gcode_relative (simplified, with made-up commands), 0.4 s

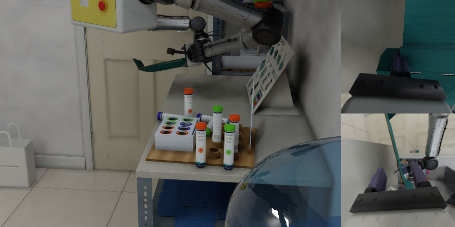R 358 -40 1075, 45 84 -31, 15 28 95, 61. L 590 38 1008, -1 -41 -91, -93 -33 15, 0. Base. Camera -1097 -1389 1528, 67 66 -34, 70 -71 0

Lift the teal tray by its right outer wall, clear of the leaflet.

T1 G91 G1 X7.0 Y20.4 Z-7.9 A-2.8 B-5.2 C-1.0 S61.1
T2 G91 G1 X-5.6 Y28.2 Z0.0 A-0.1 B-0.2 C8.2 S0.0
